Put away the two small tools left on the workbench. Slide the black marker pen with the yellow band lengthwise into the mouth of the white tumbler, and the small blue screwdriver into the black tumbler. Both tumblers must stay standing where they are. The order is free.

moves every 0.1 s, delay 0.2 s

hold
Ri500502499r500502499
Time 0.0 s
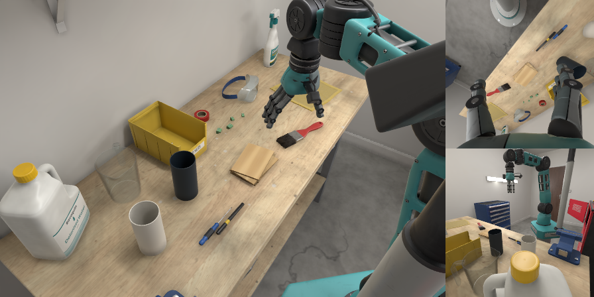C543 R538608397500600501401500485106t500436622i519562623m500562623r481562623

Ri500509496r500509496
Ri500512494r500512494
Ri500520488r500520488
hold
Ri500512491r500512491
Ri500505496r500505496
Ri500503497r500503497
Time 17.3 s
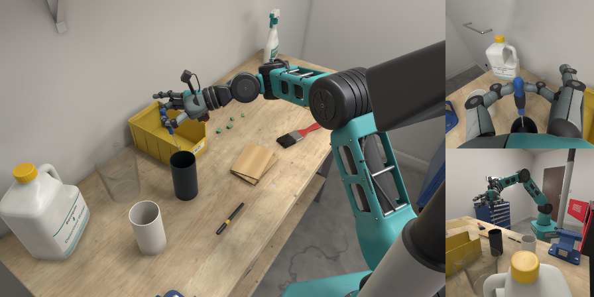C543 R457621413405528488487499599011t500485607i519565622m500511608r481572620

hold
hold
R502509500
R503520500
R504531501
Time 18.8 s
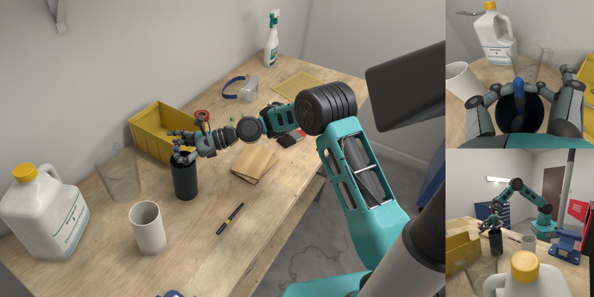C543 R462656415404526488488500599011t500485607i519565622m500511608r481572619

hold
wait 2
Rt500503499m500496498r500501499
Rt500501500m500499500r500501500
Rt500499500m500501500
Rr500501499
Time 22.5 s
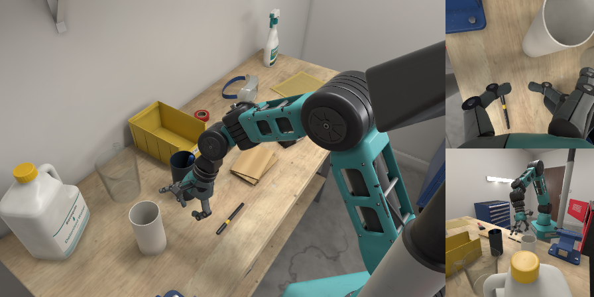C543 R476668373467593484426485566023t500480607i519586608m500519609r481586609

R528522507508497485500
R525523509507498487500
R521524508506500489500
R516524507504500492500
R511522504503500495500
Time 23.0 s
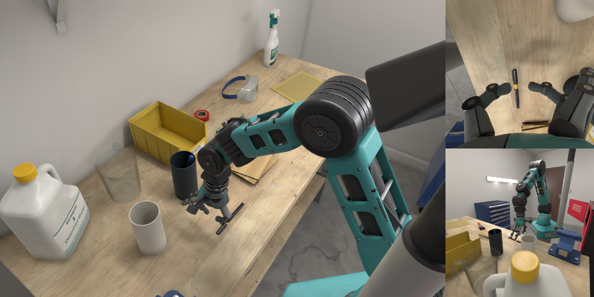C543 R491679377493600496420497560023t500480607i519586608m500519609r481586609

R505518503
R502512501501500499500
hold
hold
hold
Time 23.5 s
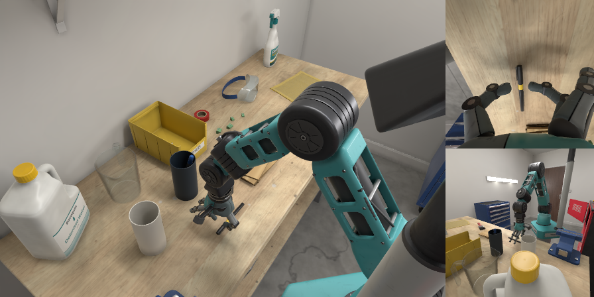C543 R495689379500600500420500560023t500480607i519586608m500519609r481586609

R499506499
R499513499
R500517499500499500500
R500518500
R500517500
R500515500
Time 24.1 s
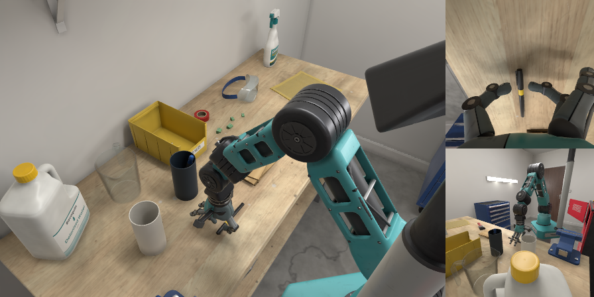C543 R495693378500600500420500560023t500480607i519586608m500519609r481586609

R500511500
R500508500
R500504500
Rt500500501m500500501
Rm500500502
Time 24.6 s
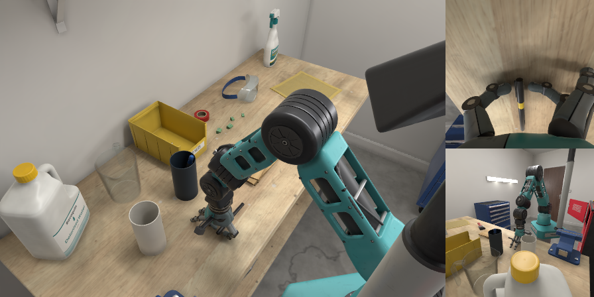C543 R495700378500600500420500560023t500480607i519586608m500518608r481586608

hold
Rt500501501
Rt500504501m500496501
hold
Rt500504501m500496501
Rt500503501m500496501
Rm500496501
Rt500502501m500496501
Rt500503501m500496501
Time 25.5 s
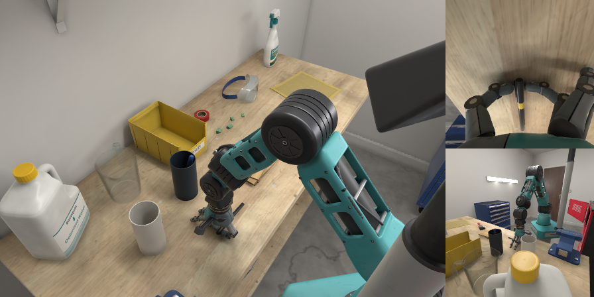C543 R495700378500600501420499560016t500484607i519586608m500514608r481586608

Rt500503501m500496501
Rt500501501m500501501
Rt500500499i500499501m500498499r500499501
Rt500502499i500498502m500496498r500496504
Rt500503499i500495504m500493497r500495504
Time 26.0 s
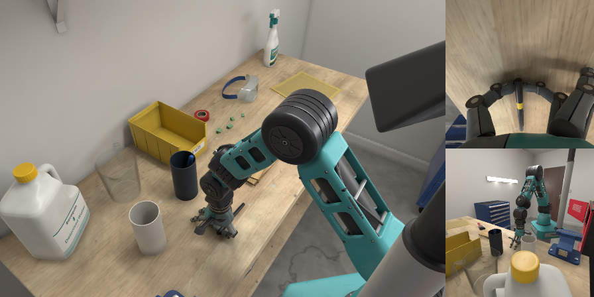C543 R495700378500600500420500560010t500486607i519586608m500510608r481586608

Rt500503499r500495504
Rt500505499i500495504m500494498r500495504
R501503500499500499500i500495504r500495504
Ri500495504r500495504
hold
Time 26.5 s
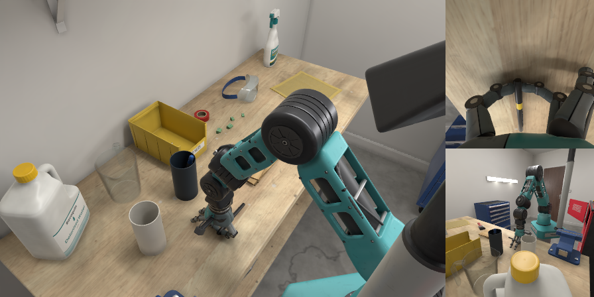C543 R495700378499600501420499560007t500486606i519585609m500508608r481585609

Ri500495504m500494497
R501499499
R500494499
R497485498498501501500t500505498i500495504m500493497r500495504
R492477497497503504500i500495504r500495504
R486472496495504507500t500505498i500494504r500494504
R480469495493506511500
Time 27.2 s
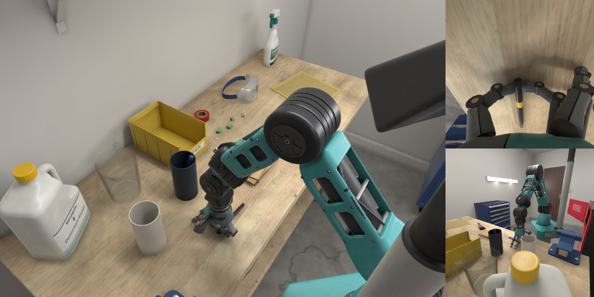C543 R494697378499600500420499560007t500487607i519580613m500508608r481581613

R476467494492507514500i500494504r500494504
R474466494491507515500i500494503r500494503
R472465495491506515500i500494503r500494503
R472464496491506515500i500494503r500494503
R473463496492506516500i500495502r500495503
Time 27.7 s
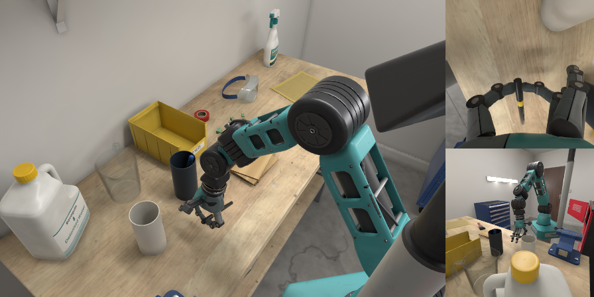C543 R483680375477597489428491569007t500487607i519573618m500508608r481573618

R474463497492506516500
R474463496491505516500
R474462497490505516500
R475463496490504515500
R476464495490504515500
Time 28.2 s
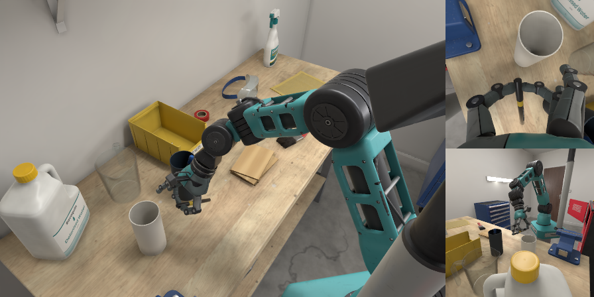C543 R468660373449584479440483578007t500487607i519565621m500508608r481566622

R476464494489504515500
R477465494488503514500
R478468494487503514500
R478470494487502514500
R480475494487502512500
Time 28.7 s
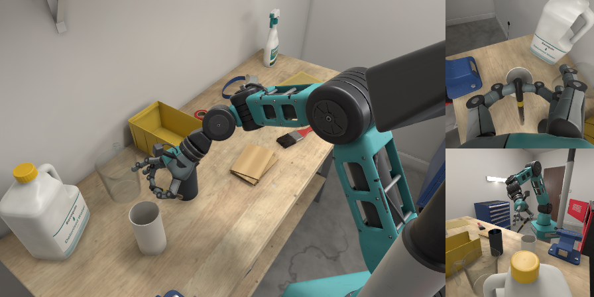C543 R455640370428561469450484585007t500487607i519565621m500508608r481566622

R481480494487502511500
R483486494489501510500
R484492495490501508500
R487498496492501506500
R490503497493501504500
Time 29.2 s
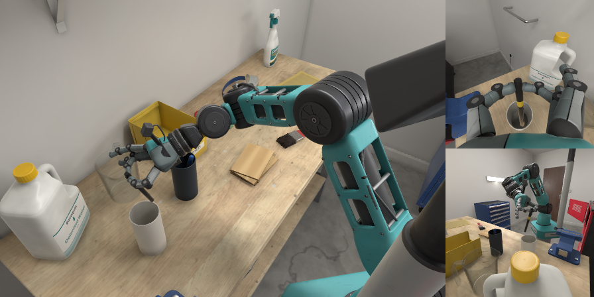C543 R444627366416536460455494589007t500487607i519565621m500508608r481566622

R494504499
R498502500499500501500
R500500500
hold
hold
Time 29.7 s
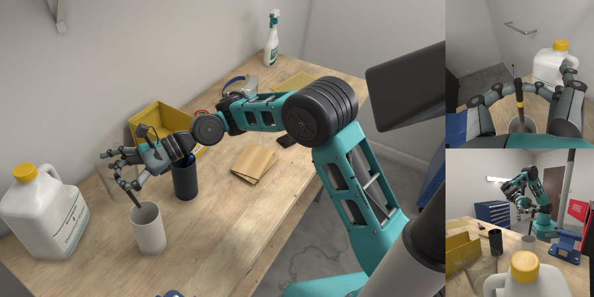C543 R439627365413526458457500590007t500487607i519565621m500508608r481566622

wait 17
R501508500
R502518501
R503527502
R504532502
R505535502
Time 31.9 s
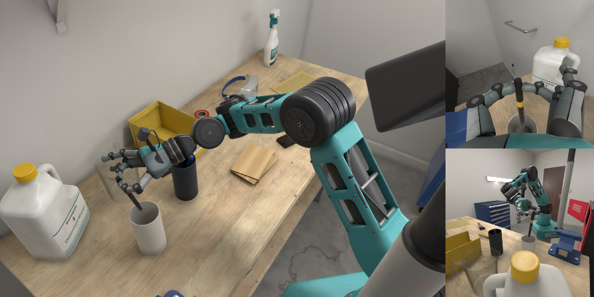C543 R439630365413526458457500590007t500487607i519565621m500508608r481566622

R505535502
R505533502
R504529502
R503524502
R503520501
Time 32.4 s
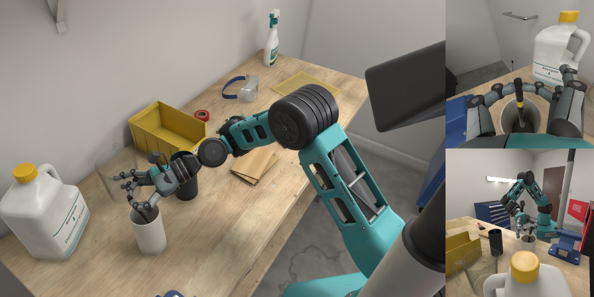C543 R442648366413526458457500590007t500487607i519565621m500508608r481566622

R502516501
R501511501
hold
R501501500
hold
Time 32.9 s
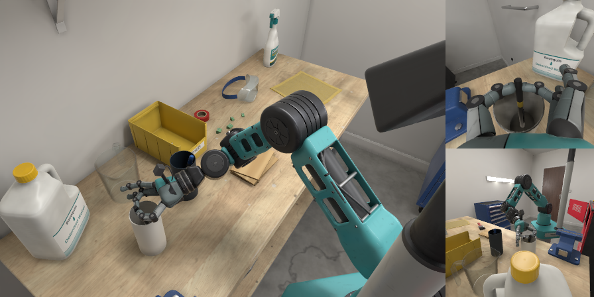C543 R443658367413526458457500590007t500487607i519565621m500508608r481566622

R500500500
hold
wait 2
Rt500504498m500495498
Rt500501499m500498499
Rt500499500m500500499
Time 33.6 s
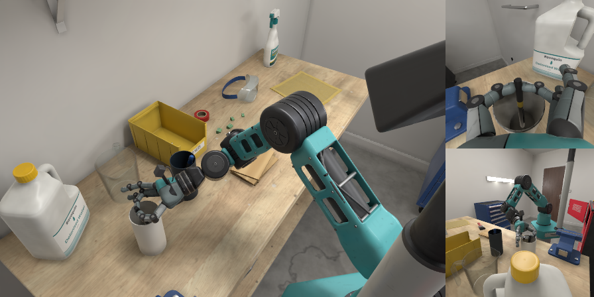C543 R443659367413526458457500590007t500487607i519565621m500508608r481566622

Rm500501500
Rt500499500
Rt500499500m500501500
Rt500496500i500504498m500504500r500504498
Rt500492500i500509496m500509499r500509495
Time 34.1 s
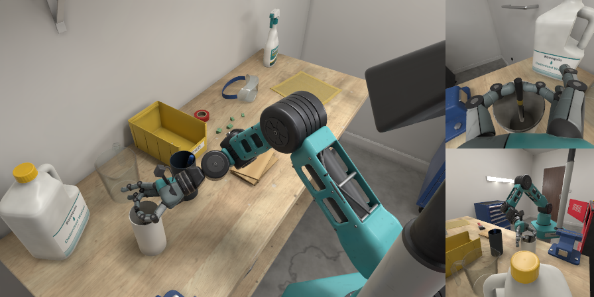C543 R443659367413526458457500590010t500486607i519565621m500510609r481566622

Rt500490500i500515492m500511500r500512493
Rt500493500i500512493r500511493
Ri500510493r500511492
Rt500499500i500508494r500509493
Rr500507494
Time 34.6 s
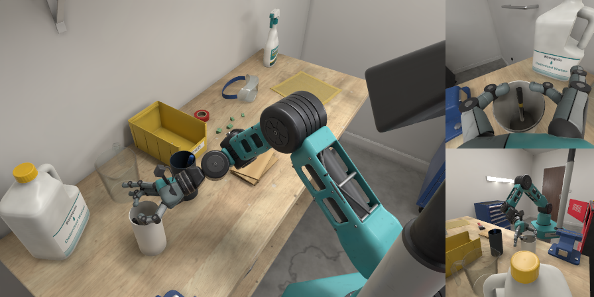C543 R443659367413526458457500590029t500477607i519579614m500521609r481577615

hold
R500498500i500501499
R501488501
R503477501
R507466503i500502498r500501500
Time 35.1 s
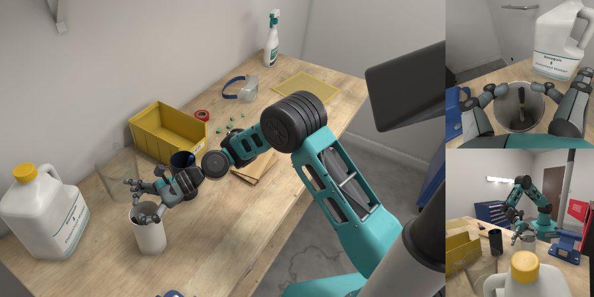C543 R443658367413526458457500590030t500477607i519585609m500522609r481585609

R512461506
R516463509
R518469509
R518476509
R516483508
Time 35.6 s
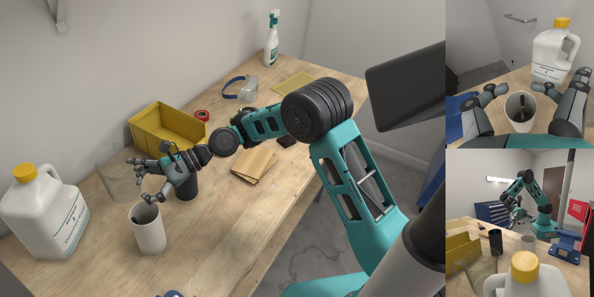C543 R449640370413526458457500590030t500477607i519585610m500522609r481587608

R509491505
hold
hold
hold
hold
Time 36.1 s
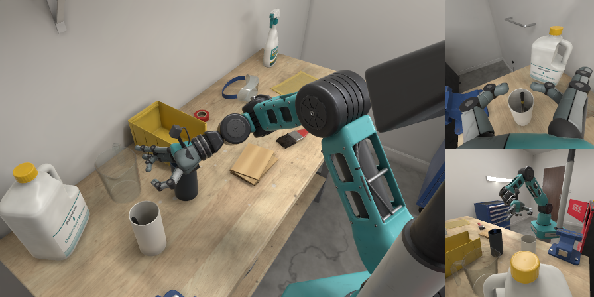C543 R455634373413526458457500590030t500477607i519585610m500522609r481586608

hold
hold
hold
hold
hold
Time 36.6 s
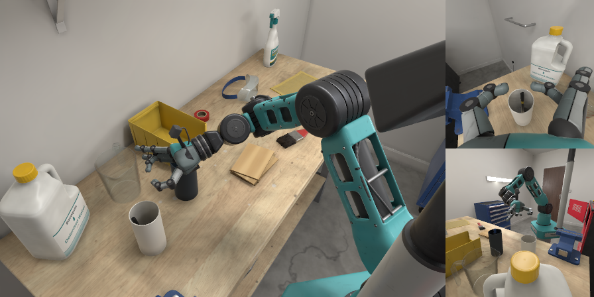C543 R454634372413526458457500590030t500477607i519585610m500522609r481586608

hold
